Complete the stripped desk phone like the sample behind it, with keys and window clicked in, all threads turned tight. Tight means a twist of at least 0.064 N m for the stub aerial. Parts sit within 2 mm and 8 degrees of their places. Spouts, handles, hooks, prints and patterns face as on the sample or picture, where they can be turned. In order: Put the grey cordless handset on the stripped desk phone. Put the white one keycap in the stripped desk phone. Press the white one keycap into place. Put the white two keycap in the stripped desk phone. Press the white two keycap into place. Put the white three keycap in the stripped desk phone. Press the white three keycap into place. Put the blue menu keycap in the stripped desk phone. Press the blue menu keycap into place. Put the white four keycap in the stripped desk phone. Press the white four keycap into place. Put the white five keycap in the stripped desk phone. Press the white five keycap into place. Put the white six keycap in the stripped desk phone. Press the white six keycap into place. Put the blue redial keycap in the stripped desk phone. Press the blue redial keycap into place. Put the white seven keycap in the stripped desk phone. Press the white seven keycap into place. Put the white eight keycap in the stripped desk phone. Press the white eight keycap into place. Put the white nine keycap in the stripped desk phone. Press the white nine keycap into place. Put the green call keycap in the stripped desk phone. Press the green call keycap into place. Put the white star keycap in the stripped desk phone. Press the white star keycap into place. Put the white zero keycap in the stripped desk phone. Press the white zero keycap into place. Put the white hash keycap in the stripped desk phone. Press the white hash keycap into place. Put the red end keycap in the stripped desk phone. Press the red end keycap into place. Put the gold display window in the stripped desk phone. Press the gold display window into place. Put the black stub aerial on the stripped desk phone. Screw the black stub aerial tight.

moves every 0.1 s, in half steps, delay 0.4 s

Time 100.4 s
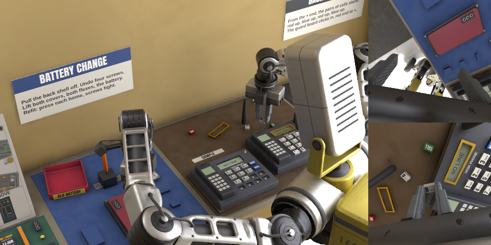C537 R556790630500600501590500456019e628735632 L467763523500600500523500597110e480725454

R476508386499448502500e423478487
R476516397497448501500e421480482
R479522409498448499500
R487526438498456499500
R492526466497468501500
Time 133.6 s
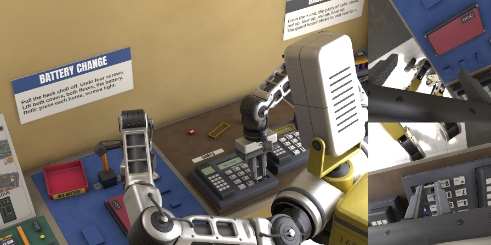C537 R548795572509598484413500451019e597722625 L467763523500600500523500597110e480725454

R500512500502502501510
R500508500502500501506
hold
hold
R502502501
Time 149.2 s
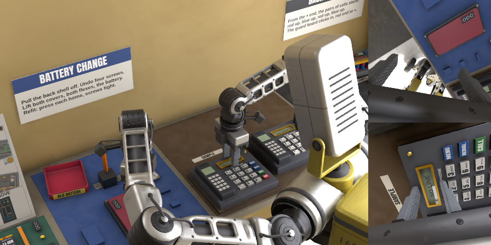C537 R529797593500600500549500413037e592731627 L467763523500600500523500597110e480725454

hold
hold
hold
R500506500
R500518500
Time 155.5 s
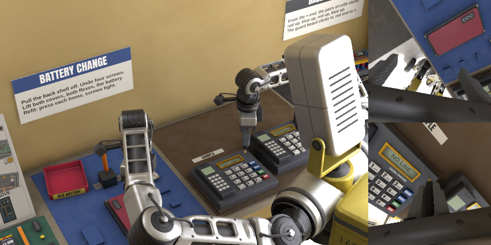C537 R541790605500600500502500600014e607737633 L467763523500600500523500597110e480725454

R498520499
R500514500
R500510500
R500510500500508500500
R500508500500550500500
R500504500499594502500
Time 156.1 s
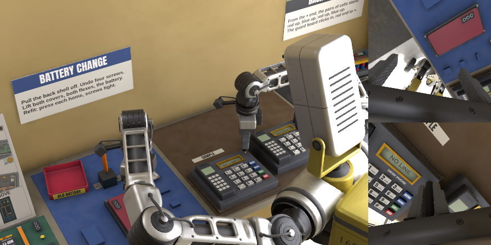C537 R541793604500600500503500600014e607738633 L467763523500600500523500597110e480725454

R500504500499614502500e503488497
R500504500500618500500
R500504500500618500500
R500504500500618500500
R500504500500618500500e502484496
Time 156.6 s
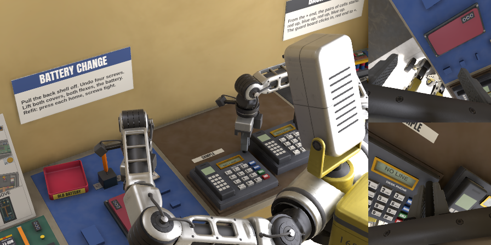C537 R541794605500600500539500592014e607739633 L467763523500600500523500597110e480725454

R498504499500618500500
R498504499500618500500
R498504499500618500500
R500504500500618500500e500486496
R498504499500618500500
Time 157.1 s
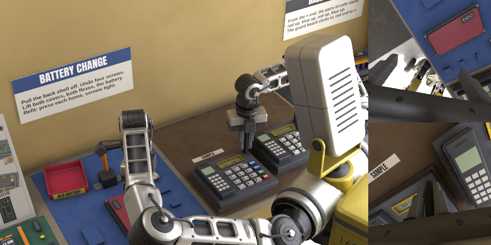C537 R541794605500600500600500506014e607735632 L467763523500600500523500597110e480725454

R498504499500618500500
R498504499500618500500
R498504499500618500500e498484495
R498504499500618500500
R498504499500618500500
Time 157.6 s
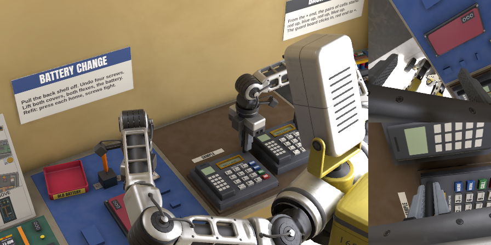C537 R541794605500600500549500413014e607732632 L467763523500600500523500597110e480725454

R498504499500618500500e497484492
R498504499500618500500
R498504499500620500500
R498504499500620500500e497480492
R498504499500618500500
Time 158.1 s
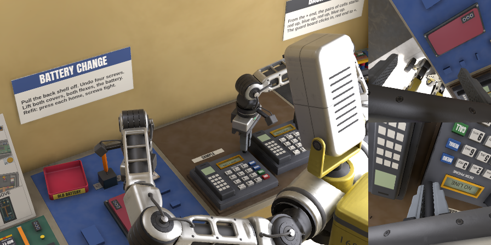C537 R541795605500600500444500417014e607728630 L467763523500600500523500597110e480725454

R500504500500618500500
R500504500500610500500e498482490
R500504500500568500500
R500504500500524500500
hold
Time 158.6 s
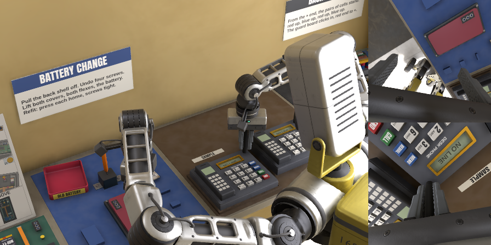C537 R541795605500600500401500515014e607723628 L467763523500600500523500597110e480725454

hold
R500504500500500500510
hold
hold
hold
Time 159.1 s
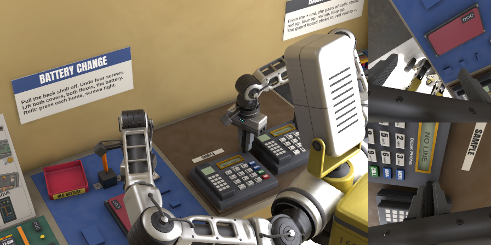C537 R541795605500600500422500563014e607721627 L467763523500600500523500597110e480725454

R500500500500492500500
R500496500500450500500
R500494500500408500500
R500496500500388500500e503514508
R500498500498384499500
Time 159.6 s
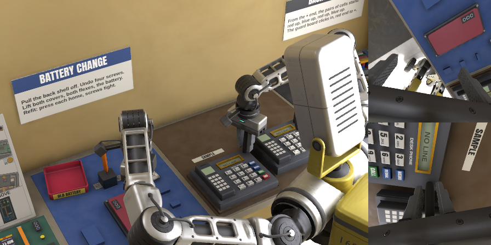C537 R541795605500600500422500563024e607721627 L467763523500600500523500597110e480725454

R500500500500384500500
R500500500500384500500
R500500500500382500500e500512504
R499500502500382500500
R500500500500384500500
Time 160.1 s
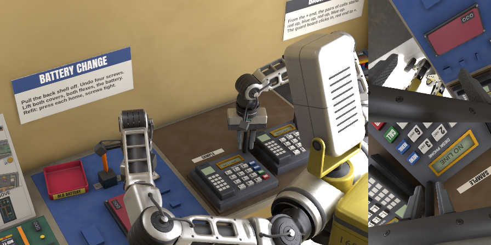C537 R541794604500600500401500486024e607724629 L467763523500600500523500597110e480725454

R500500500500384500500
R500500500500384500500e500512504
R500500500500384500500
R500500500500382500500
R500502500500382500500e501508503
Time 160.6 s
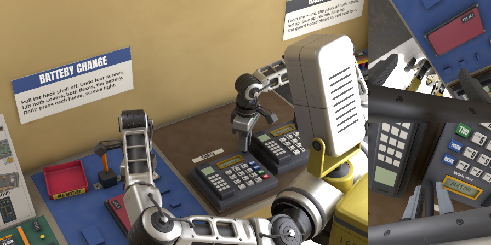C537 R541794605500600500469500405024e607729631 L467763523500600500523500597110e480725454

R500502500500384500500
R500500500500384500500
R500500500500384500500
R500500500500384500500e499508502
R500500500500382500500
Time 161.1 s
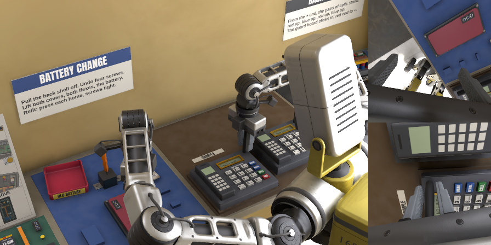C537 R541794605500600500572500430024e607733632 L467763523500600500523500597110e480725454

R500500500500382500500
R500500500501384498500
R500500500501384498500e497506501
R500500500500382500500
R500500500500392500476
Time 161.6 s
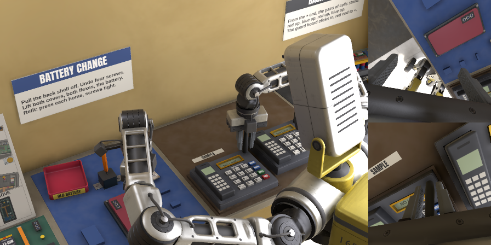C537 R541794605500600500594500534024e607736633 L467763523500600500523500597110e480725454

R500500500500434500500
R500500500500476500500
hold
R500500500500508500500
R500502500500550500500e501490498
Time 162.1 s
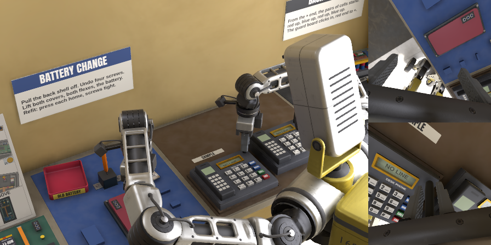C537 R541794605500600500513500599019e607739633 L467763523500600500523500597110e480725454

R500502500500594500500
R500502500500614500500
R500502500500616500500e501490498
R500502500500616500500
R500502500500618500500
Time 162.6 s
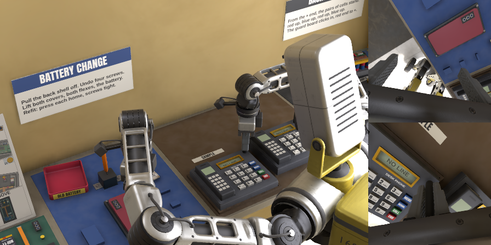C537 R541794605500600500519500598014e607739633 L467763523500600500523500597110e480725454

R500502500500618500500e501490498
R500502500500616500500
R500502500500616500500e502486496
R500502500500618500500
R500502500500618500500
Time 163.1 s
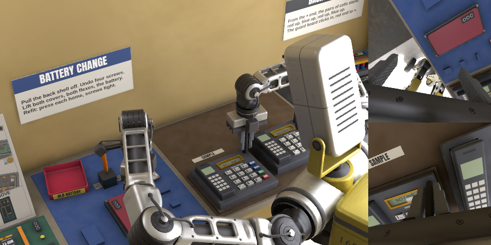C537 R541794605500600500596500527014e607736633 L467763523500600500523500597110e480725454

R500502500500616500500e500486496
R500502500500616500500
R500502500500616500500
R500502500500616500500e500484496
R500502500500618500500
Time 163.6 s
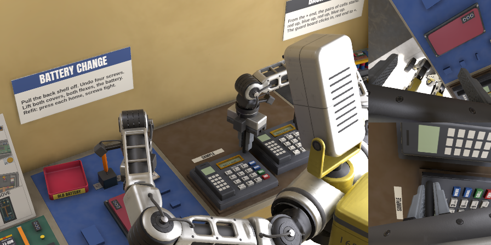C537 R541794605500600500567500425014e607733632 L467763523500600500523500597110e480725454

R500502500500618500500
R500502500500616500500
R500502500500616500500e499484493
R500502500500618500500
R500502500500618500500e498480490
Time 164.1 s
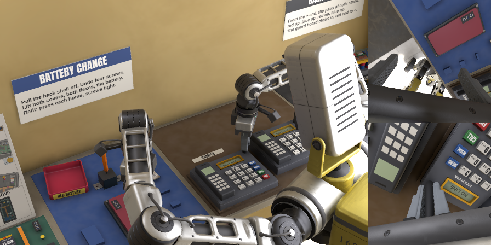C537 R541794605500600500462500407014e607729631 L467763523500600500523500597110e480724454

R500502500500616500500
R500502500500616500500
R500502500500608500510
R500502500500568500500
hold
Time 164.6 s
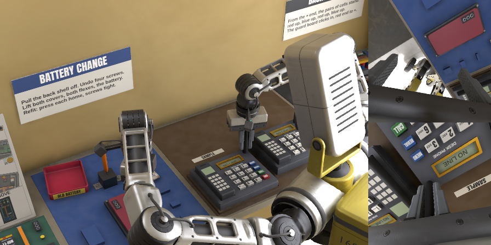C537 R541794605500600500400500493014e607725629 L467763523500600500523500597110e480725454

hold
R500500500500500500500
hold
hold
R498498499500450500500e499502502
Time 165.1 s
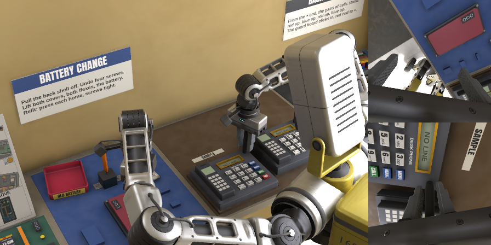C537 R541795605500600500422500563024e607722628 L467763523500600500523500597110e480725454

R498498499500400500500
R500500500500384500500
R502500501500384500500
R500500500500384500500e500512504
R500500500500382500500
R500500500500382500500
R500500500500384500500
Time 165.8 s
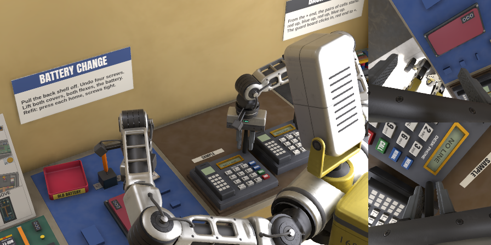C537 R541795604500600500400500508024e607724629 L467763523500600500523500597110e480725454

R500500500500384500500e500512504
R500500500500384500500
R500500500500384500500
R500500500500382500500e500512504
R500500500500382500500
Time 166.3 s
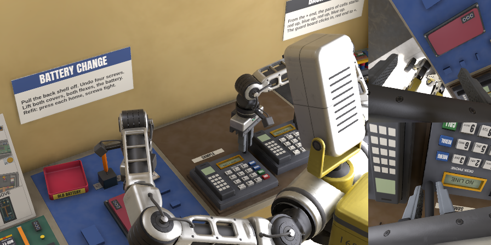C537 R541794604500600500449500414024e607729631 L467763523500600500523500597110e480725454

R500500500500384500500
R500502500500384500500e501510503
R500500500500384500500
R500500500500384500500
R500500500498382499500e501508503
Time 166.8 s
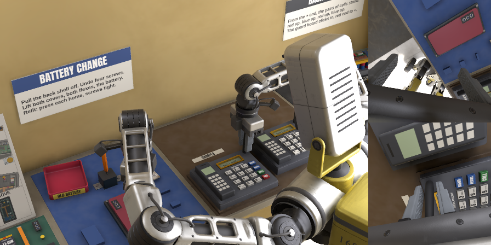C537 R541794604500600500555500416024e607733632 L467763523500600500523500597110e480725454

R500500500500382500500
R500500500500384500500
R500500500500384500500
R500500500500384500500e499508502
R500500500500384500500
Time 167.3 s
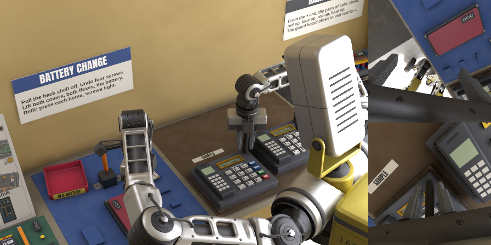C537 R541794605500600500599500513024e607736633 L467763523500600500523500597110e480725454

R500500500500390500476
R500500500500432500500
R500500500500476500500
hold
R500502500500510500500
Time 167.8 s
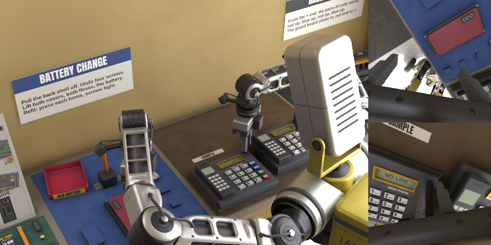C537 R541794604500600500533500594024e607739633 L467763523500600500523500597110e480725454

R500502500500552500500e499490497
R500502500500594500500
R500502500500612500500
R500502500500616500500e499490497
R500502500500616500500
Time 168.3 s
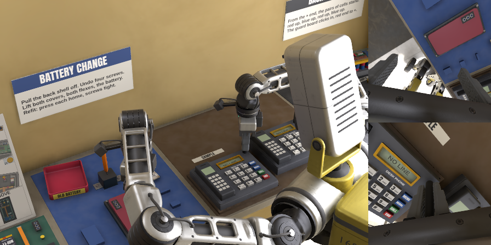C537 R541794605500600500505500600014e607740634 L467763523500600500523500597110e480725454

R500502500500616500500
R500502500500618500500e500484496
R500502500500618500500
R500502500500616500500
R500502500500616500500
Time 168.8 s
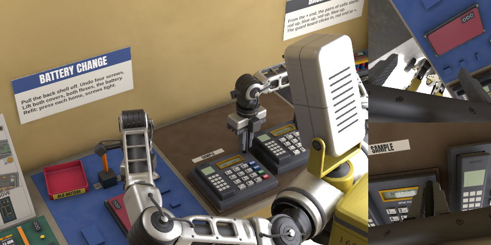C537 R541794605500600500587500548014e607737633 L467763523500600500523500597110e480725454

R498502499500618500500e499488497
R498502499500618500500
R500502500500616500500e500486496
R500502500500616500500
R500502500500616500500
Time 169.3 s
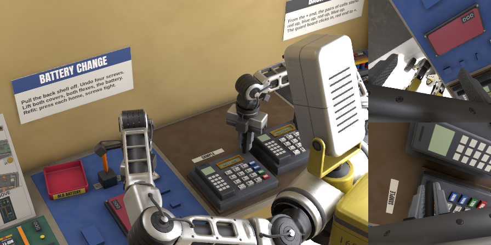C537 R541794605500600500582500443014e607734632 L467763523500600500523500597110e480725454

R498502499500618500500e500484496
R498502499500618500500
R498502499499616502500
R500502500499616502500e501480492
R500504500500618500500
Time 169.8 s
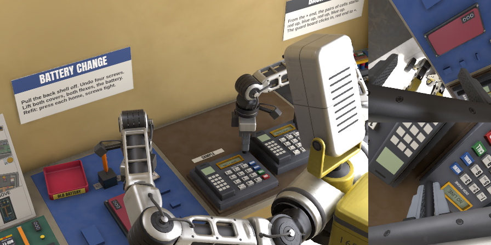C537 R541795605500600500484500401014e607731631 L467763523500600500523500597110e480725454

R498504499500618500500
R498504499500616500500
R500504500500616500500
R500504500500608500510e499480491
R500504500500568500500
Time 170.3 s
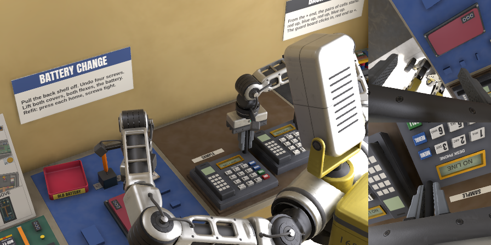C537 R541795605500600500404500471014e607726629 L467763523500600500523500597110e480725454

hold
hold
hold
R498498499500500500500
hold
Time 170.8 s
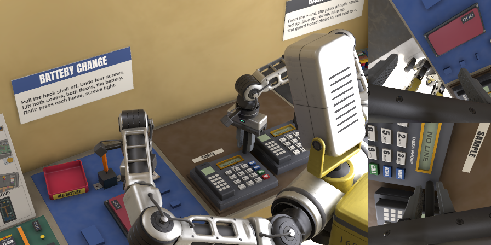C537 R541795605500600500421500562024e607722627 L467763523500600500523500597110e480725454

R500500500
hold
R500500500500492500500
R500498500500450500500
R502498501500406500500
R502500501500388500500
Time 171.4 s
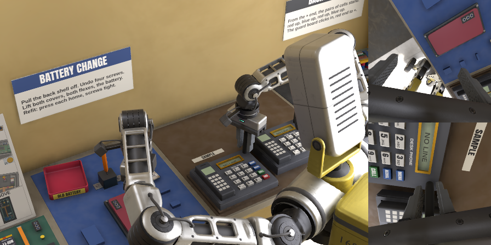C537 R541795604500600500422500563024e607721627 L467763523500600500523500597110e480725454

R500500500500384500500e501516507
R500500500500382500500
R500500500500382500500
R500502500500384500500e500512504
R500500500500384500500
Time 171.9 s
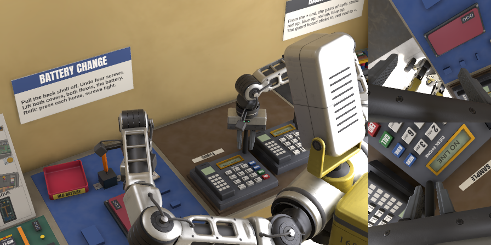C537 R541795605500600500400500497024e607725629 L467763523500600500523500597110e480725454

R500500500500384500500
R500500500500384500500
R500500500500382500500e500512504
R500500500500382500500
R500500500500384500500
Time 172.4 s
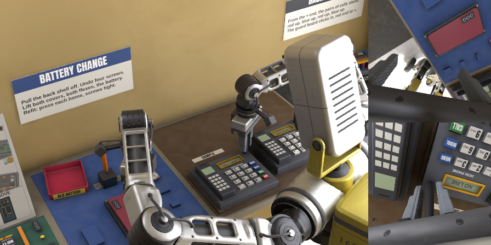C537 R541795604500600500459500409024e607729631 L467763523500600500523500597110e480725454

R500500500498384499500e501510503
R500500500500384500500
R500500500500384500500
R500502500500382500500e498512504
R499500502500382500500
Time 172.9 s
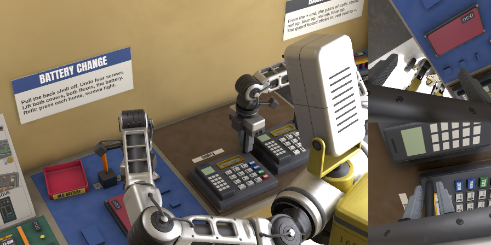C537 R541795604500600500564500423024e607733632 L467763523500600500523500597110e480725454

R500500500500384500500
R500500500500384500500e499510502
R500500500500384500500
R500500500500384500500e497508501
R500500500500382500500
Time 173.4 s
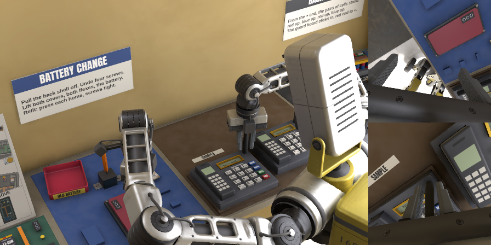C537 R541795605500600500597500524024e607736633 L467763523500600500523500597110e480724454

R500500500500390500476
R500500500500434500500
R500500500500478500500
hold
R500500500500508500500
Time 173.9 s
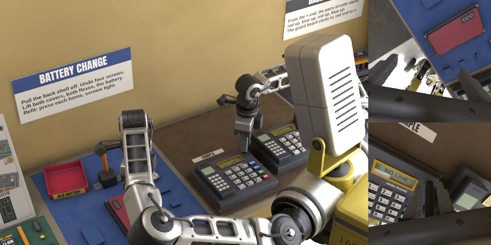C537 R541795605500600500522500598024e607739634 L467763523500600500523500597110e480724454

R500502500500550500500e497490497
R500502500500594500500
R500502500500612500500
R500502500500616500500e499490497
R500502500500618500500
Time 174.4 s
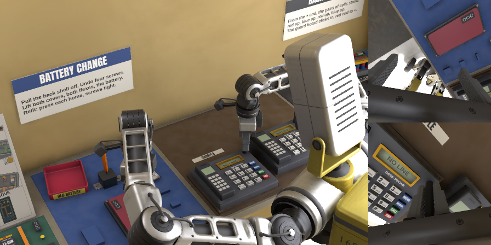C537 R541795605500600500510500599014e607740634 L467763523500600500523500597110e480724454

R500502500500616500500e500484496
R500502500500616500500
R500502500500618500500
R500502500500618500500
R500502500500616500500e499490497
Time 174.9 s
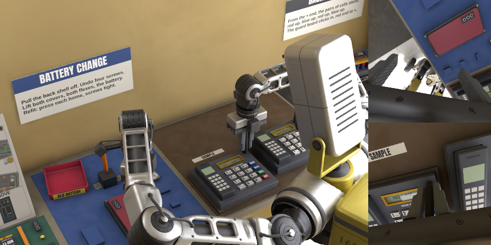C537 R541795605500600500592500538014e607737633 L467763523500600500523500597110e480725454

R500502500500616500500
R500502500500618500500e500486496
R500502500500618500500
R500502500500616500500
R500502500500616500500e500486496
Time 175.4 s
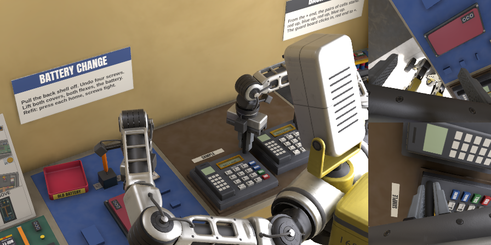C537 R541795605500600500575500434014e607734632 L467763523500600500523500597110e480725454

R500502500500616500500
R500502500500616500500
R500502500500618500500e500482494
R500502500500618500500
R500502500500616500500
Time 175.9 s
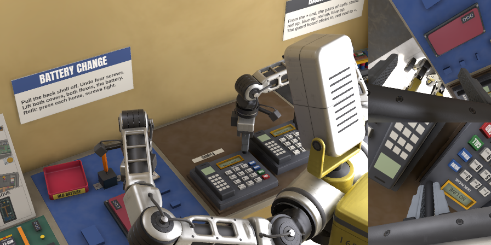C537 R541795605500600500473500404014e607731631 L467763523500600500523500597110e480725454

R500502500500616500500
R500502500500616500500e499482493
R500502500500618500500
R500502500500610500510
R500502500500566500500
